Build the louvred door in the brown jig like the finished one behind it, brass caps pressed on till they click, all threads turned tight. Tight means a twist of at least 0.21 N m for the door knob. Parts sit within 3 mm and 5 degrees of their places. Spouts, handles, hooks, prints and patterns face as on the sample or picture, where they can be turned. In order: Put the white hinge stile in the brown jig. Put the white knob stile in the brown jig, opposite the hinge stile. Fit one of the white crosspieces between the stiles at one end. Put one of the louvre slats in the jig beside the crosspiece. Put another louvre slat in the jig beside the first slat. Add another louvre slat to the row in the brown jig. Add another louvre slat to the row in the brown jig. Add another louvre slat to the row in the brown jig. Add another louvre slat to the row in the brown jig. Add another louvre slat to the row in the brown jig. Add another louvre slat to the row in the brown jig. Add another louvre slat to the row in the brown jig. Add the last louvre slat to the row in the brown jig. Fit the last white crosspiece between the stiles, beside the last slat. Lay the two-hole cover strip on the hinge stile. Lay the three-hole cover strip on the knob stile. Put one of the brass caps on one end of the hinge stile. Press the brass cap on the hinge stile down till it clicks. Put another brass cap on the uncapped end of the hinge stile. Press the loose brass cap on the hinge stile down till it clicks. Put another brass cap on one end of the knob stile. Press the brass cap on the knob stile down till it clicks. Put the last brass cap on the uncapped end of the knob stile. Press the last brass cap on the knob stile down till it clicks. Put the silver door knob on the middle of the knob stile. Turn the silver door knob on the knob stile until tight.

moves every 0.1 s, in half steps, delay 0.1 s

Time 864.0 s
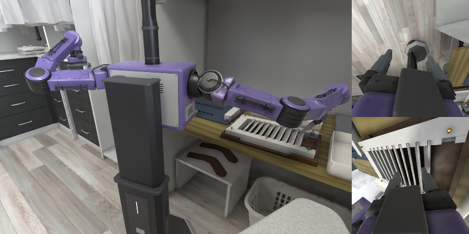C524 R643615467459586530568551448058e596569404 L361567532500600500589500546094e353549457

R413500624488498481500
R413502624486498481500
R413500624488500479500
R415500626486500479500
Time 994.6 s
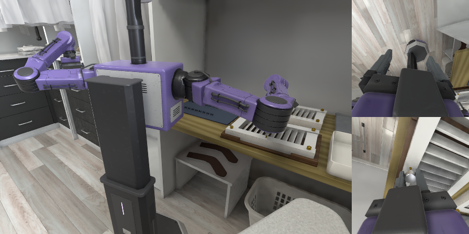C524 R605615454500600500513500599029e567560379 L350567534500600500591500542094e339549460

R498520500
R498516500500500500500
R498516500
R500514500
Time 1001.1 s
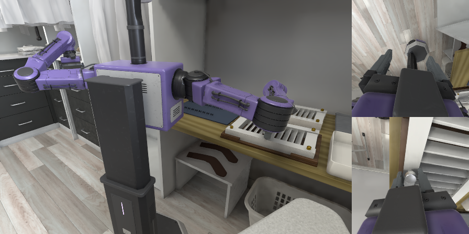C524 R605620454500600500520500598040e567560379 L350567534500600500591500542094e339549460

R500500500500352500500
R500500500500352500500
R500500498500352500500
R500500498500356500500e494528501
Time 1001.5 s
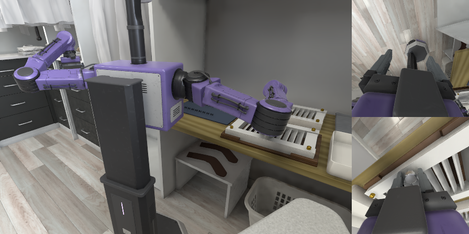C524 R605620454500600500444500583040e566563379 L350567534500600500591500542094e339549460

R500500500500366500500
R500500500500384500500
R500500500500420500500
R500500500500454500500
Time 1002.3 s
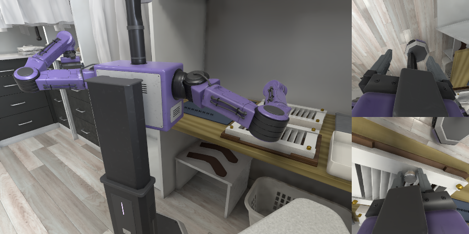C524 R605620454500600500401500514040e566567379 L350567534500600500591500542094e339549460

R500500500500532500460
R500500500500564500500
R500500500500600500500
R500500500500624500500
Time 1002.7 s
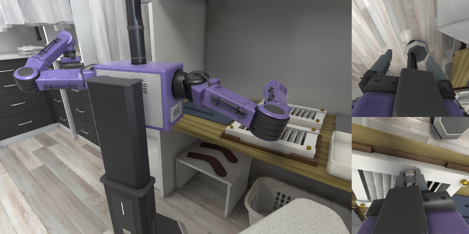C524 R605620454500600500405500532029e566567379 L350567534500600500591500542094e339549460

R500500500500638500500
R500500500500644500500e504484502
R500500500500646500500
R500500500500646500500
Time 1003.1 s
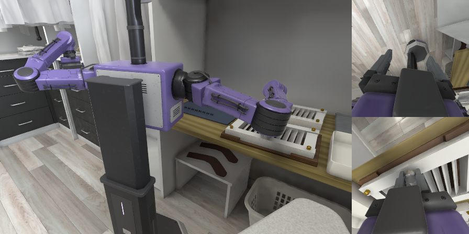C524 R605620454500600500450500587029e566563379 L350567534500600500591500542094e339549460

R500500500500646500500
R500500502500646500500
R500500502500646500500
R500500500502646500500
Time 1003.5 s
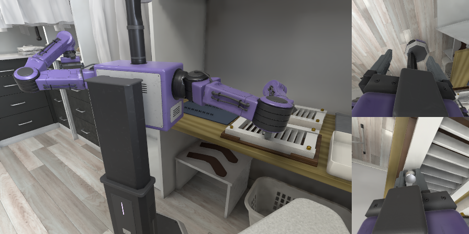C524 R605620454500600500525500597029e567560379 L350567534500600500591500542094e339549460

R500500500502648500500
R500500500502648498500
R502500502502648500500
R502500502502646500500
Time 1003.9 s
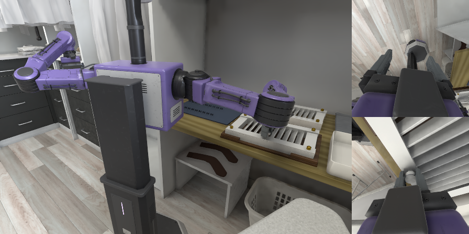C524 R605620454500600500586500550029e567556379 L350567534500600500591500542094e339549460

R502500500502646498500
R502500500500646498500
R502500500500646498500
R502500500500646498500
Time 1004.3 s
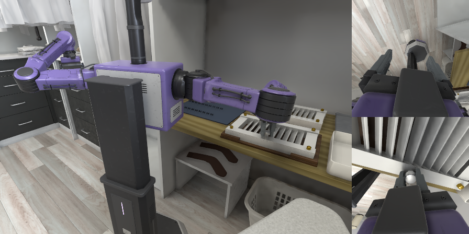C524 R605620454500600500597500475029e568553380 L350567534500600500591500542094e339549460

R502500500502646498500e500488502
R502500500500648498500
R502500500500648498500
R500500500500648498500
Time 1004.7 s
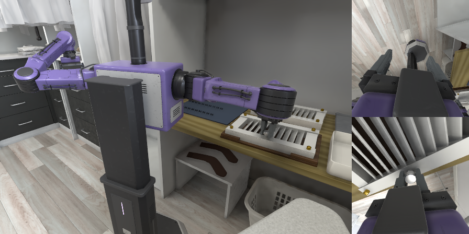C524 R605620454500600500551500414029e568551380 L350567534500600500591500542094e339549460

R500500500500646498500
R500500500500646498500
R500500500500646498500
R500500500500644498500
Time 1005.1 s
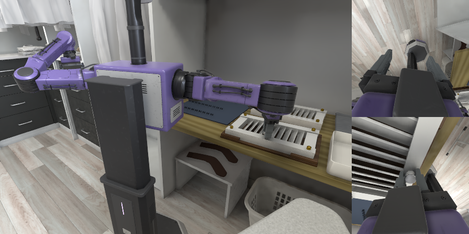C524 R605620454500600500475500403029e568548380 L350567534500600500591500542094e339549460

R500500500500634498500
R500500500500616498500
R500500500500580498500
R500500500500546498500
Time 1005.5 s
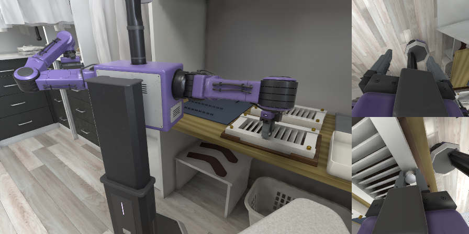C524 R605620454500600500419500442029e569545381 L350567534500600500591500542094e339549460

hold
hold
hold
hold
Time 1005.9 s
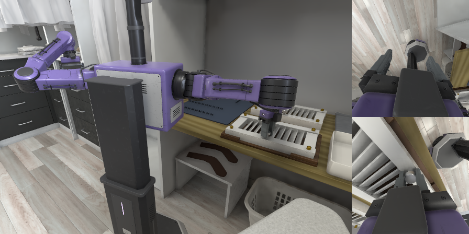C524 R605620454500600500412500453029e569544381 L350567534500600500591500542094e339549460

R500500500500470500511
R500500500500436500500
R500500500500400500500
R500500500500376500500
R500500500500364500500
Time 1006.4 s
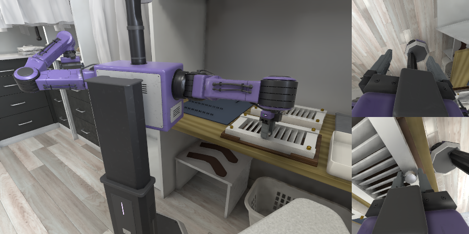C524 R605620454500600500426500433040e569545381 L350567534500600500591500542094e340549460

R500500502500356500500
R500500502500354500500
R500500502500354500500
R502500500500354500500
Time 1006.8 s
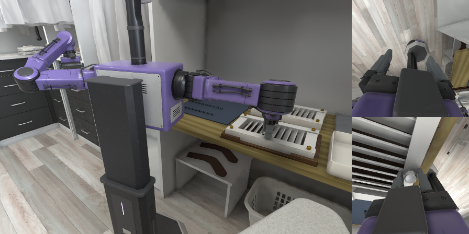C524 R605620454500600500491500400040e568548380 L350567534500600500591500542094e339549460

R500500500500354500500
R500500500498354500500
R500500500498354498500e500524496
R500500500500354500500
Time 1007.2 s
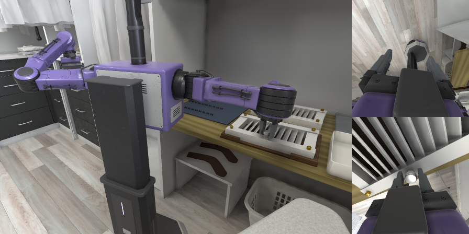C524 R605620454500600500564500423040e568551380 L350567534500600500591500542094e339549460

R500500500500352500500
R500500500500354500500
R498500500498354500500
R498500500500354500500
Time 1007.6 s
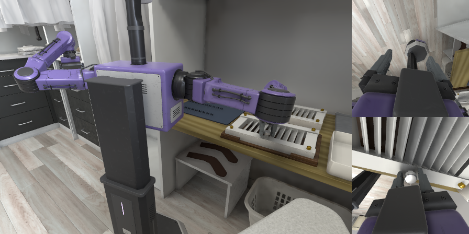C524 R605620454500600500600500491040e568554379 L350567534500600500591500542094e339549460

R498500500498352500500
R500500500500352500500
R500498500500354500500
R500500498500354500500
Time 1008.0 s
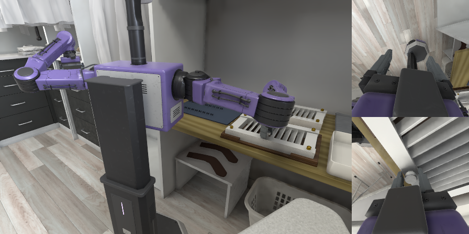C524 R605620454500600500577500564040e568557379 L350567534500600500591500542094e339549460

R500500498500354500500
R500500500500354500500e496526500
R500500500500354500500
R500500500500354500500
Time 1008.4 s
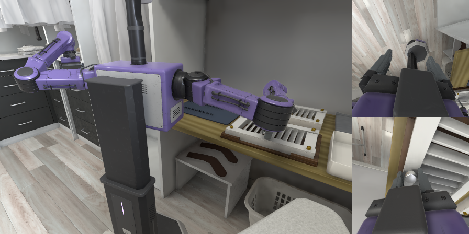C524 R605620454500600500509500600040e567560379 L350567534500600500591500542094e339549460

R500500500500352500500
R500500500500352500500
R500500500500356500500
R500500500500366500500
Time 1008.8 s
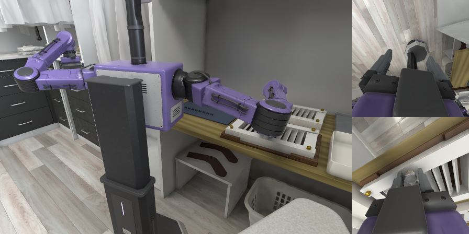C524 R605620454500600500436500577040e566563379 L350567534500600500591500542094e339549460

R500500500500384500500e496522502
R500500500500420500500
hold
hold
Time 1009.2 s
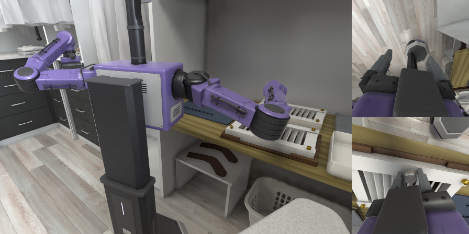C524 R605620454500600500403500523040e566567380 L350567534500600500591500542094e339549460

hold
hold
hold
R500500500500530500460
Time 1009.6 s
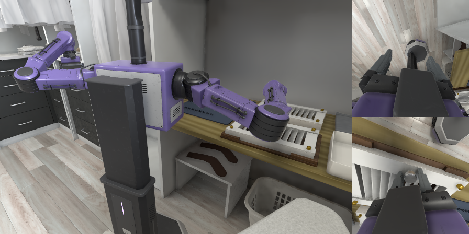C524 R605620454500600500401500515040e566567380 L350567534500600500591500542094e339549460

R500500500500562500500
R500500500500598500500
R500500500500622500500
R500500500500638500500
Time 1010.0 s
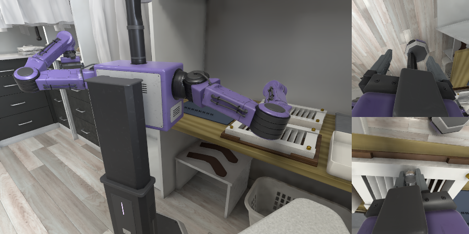C524 R605620454500600500411500546029e566566379 L350567534500600500591500542094e339549460

R500500500500644500500e502480496
R500500500500646500500
R500500500500646500500
R500500500502646500500
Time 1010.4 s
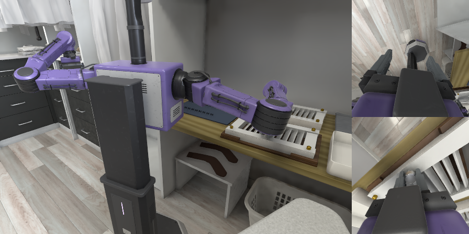C524 R605620454500600500477500597029e567561379 L350567534500600500591500542094e339549460

R500500500502646500500
R500500502502646500500
R500500502500646500500
R500500502502648500500e502488502
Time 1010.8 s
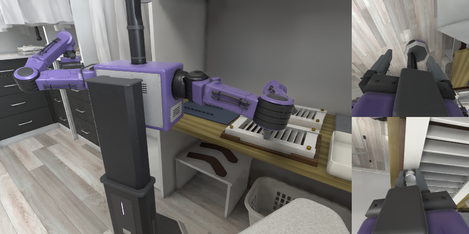C524 R605620454500600500543500590029e567559379 L350567534500600500591500542094e339549460

R500500502502648498500
R500500502502648498500
R500500502502646498500
R502500502502646498500
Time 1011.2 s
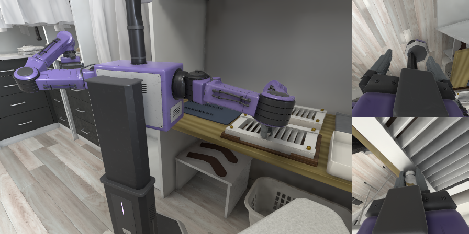C524 R605620454500600500595500533029e568556379 L350567534500600500591500542094e339549460

R502500502500646498500
R502500502500646498500
R502500500500646498500
R502500500500646498500
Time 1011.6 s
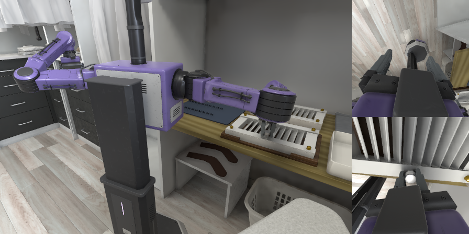C524 R605620454499600500590500457029e568553380 L350567534500600500591500542094e339549460

R502500500500646498500
R502500500500648498500
R502500500500648498500
R502500500500648498500
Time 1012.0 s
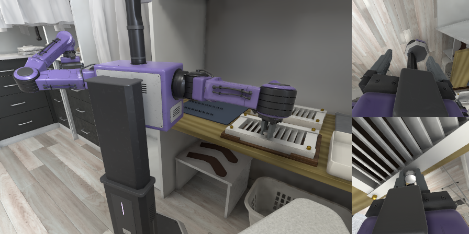C524 R605620454500600500533500406029e568550380 L350567534500600500591500542094e339549460

R500500500500646498500
R500500500500646498500
R500500500500644498500
R500500498500634498500
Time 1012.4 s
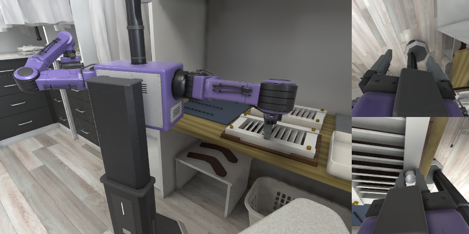C524 R605620454500600500448500414029e569546381 L350567534500600500591500542094e339549460

R500500500500616498500
R500500500500580498500
hold
hold
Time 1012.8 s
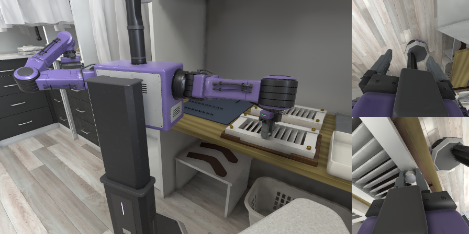C524 R605620454500600500414500449029e569545381 L350567534500600500591500542094e339549460

R500500500500506500500
hold
hold
hold
R500500500500470500511
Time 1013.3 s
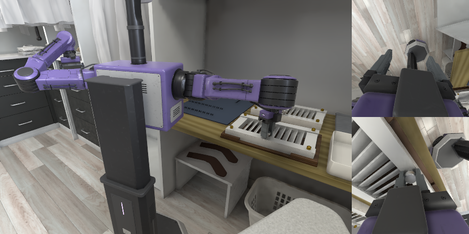C524 R605620454500600500412500453029e569544381 L350567534500600500591500542094e339549460

R500500500500438500500
R500500500500400500500
R500498500500378500500
R500500500500364500500
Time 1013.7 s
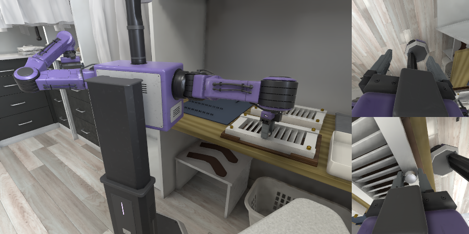C524 R605620454500600500432500427040e569545381 L350567534500600500591500542094e339549460

R500500500500358500500
R502500500500354500500
R500500500500354500500
R502500500500352500500e497526494
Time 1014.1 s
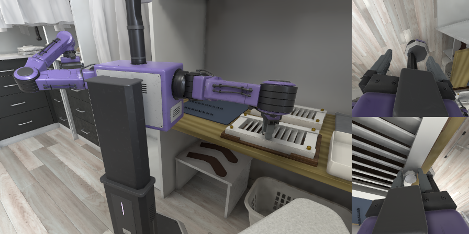C524 R605620454500600500501500400040e568548380 L350567534500600500591500542094e339549460

R500500500498354500500
R500500500498354500500
R500500502500354500500
R498500502500354500500
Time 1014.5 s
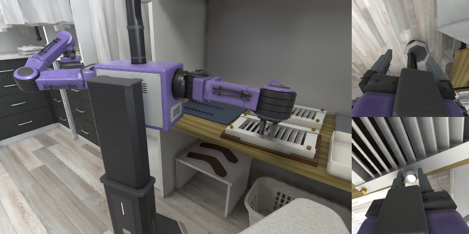C524 R605620454500600500571500430040e568551380 L350567534500600500591500542094e339549460

R498500500500354500500
R498500500500354500500
R500498500500354500500
R500500500500354500500
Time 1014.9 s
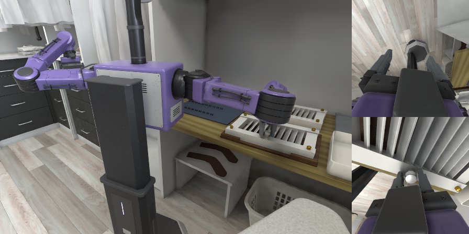C524 R605621454500600500600500501040e568554380 L350567534500600500591500542094e339549460

R500500500500354498500
R500500498498352498500
R500500500498352500500
R500500500498354500500
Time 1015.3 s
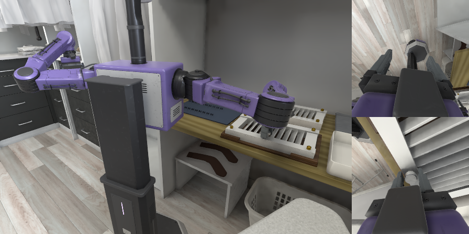C524 R605620454501600500570500571040e567557379 L350567534500600500591500542094e339549460

R500500500500354500500e496528500
R500500500500354500500
R500500498500354500500
R500500498500354500500
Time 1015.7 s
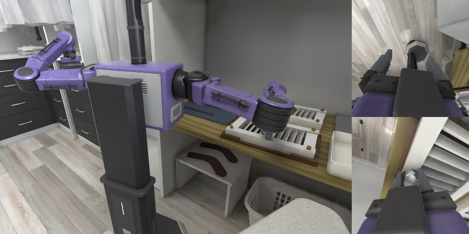C524 R605620454500600500500500600040e567560379 L350567534500600500591500542094e339549460

R500500500500354500500
R500500500500354500500
R500500500498356500500
R500500500500366500500
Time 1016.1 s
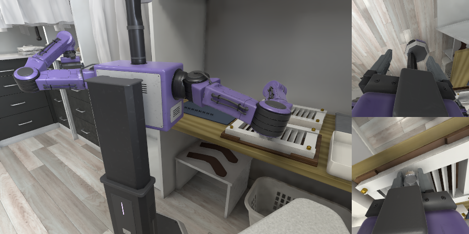C524 R605620454500600500429500571040e566563379 L350567534500600500591500542094e339549460

R500500500500384500500e496522502
R500500500500420500500
hold
hold
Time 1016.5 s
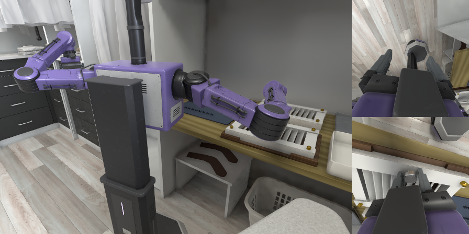C524 R605621454500600500402500520040e566566379 L350567534500600500591500542094e339549460

R500498500500494500500
hold
hold
R500500500500530500460
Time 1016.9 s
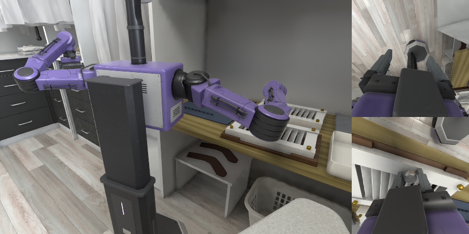C524 R605620454501600500401501515040e566567379 L350567534500600500591500542094e339549460

R500500500500564500500
R500500500500600500500
R500500500500624500500
R500500500500636500500
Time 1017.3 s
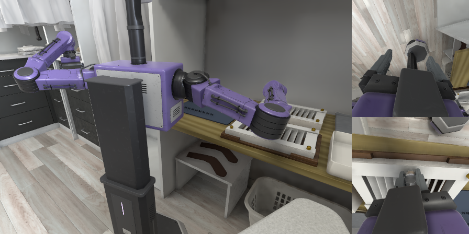C524 R605620454501600500412501547029e566565379 L350567534500600500591500542094e339549460

R500500500502642500500e502484500
R500500500502646500500
R500500500502646500500
R500500500502648500500
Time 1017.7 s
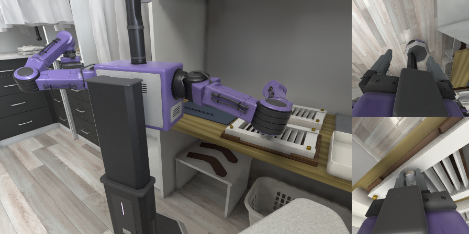C524 R605620454501600500468501595029e567562379 L350567534500600500591500542094e339549460

R500500502502646500500
R500500502502646500500
R502500502502646500500
R502500500502646500500
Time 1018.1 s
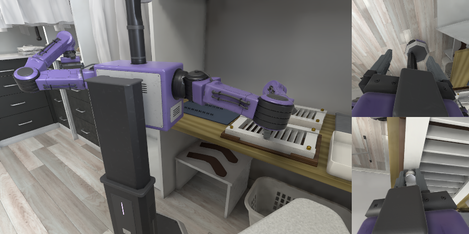C524 R605620454500600499544501590029e567559379 L350567534500600500591500542094e339549460

R502500500502648498500
R502500500502648498500
R502500500502646498500e500488500
R502500500502646498500
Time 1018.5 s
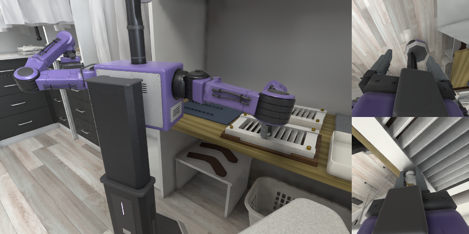C524 R605620454500600500595501532029e568555380 L350567535500600500591500542094e339549460

R502500500502646498500
R502500500500646498500
R502500500500646498500
R502500500500646498500
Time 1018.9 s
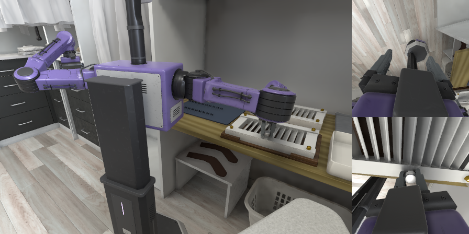C524 R605620454499600500590501456029e568553380 L350567534500600500591500542094e339549460

R500500500500648498500
R500500498500648498500
R500500498500648498500
R500500498500646498500
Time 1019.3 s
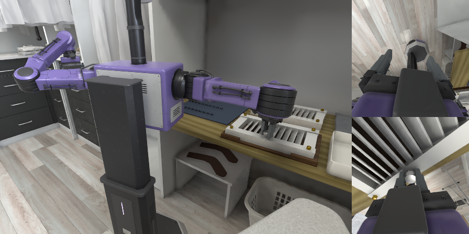C524 R605620454500600501533501405029e568550380 L350567534500600500591500542094e339549460

R500500498500646500500
R500500498500646500500
R500500500500644500500
R500500500500634500500
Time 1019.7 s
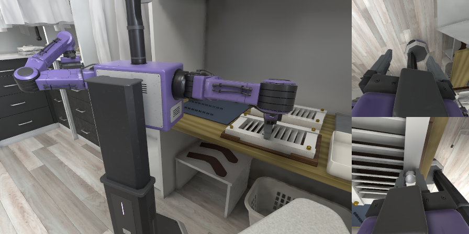C524 R605621454501600500457500410029e568547380 L350567534500600500591500542094e339549460

R500500500500616500500
R500500500500580500500
hold
hold
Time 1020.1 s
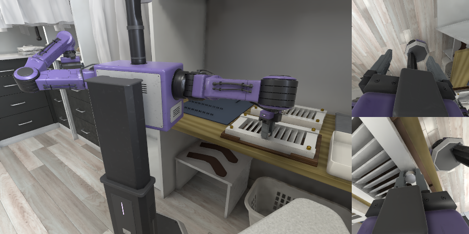C524 R605621454501600500414500449029e569545381 L350567534500600500591500542094e339549460

hold
R500500500500502500500
hold
hold
R500500500500468500512
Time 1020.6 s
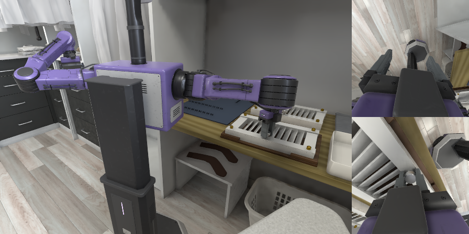C524 R605621454501600500412500453029e569544381 L350567534500600500591500542094e339549460

R500500500500434500500
R500500500500396500500
R500500500500370500500
R500500500500356500500
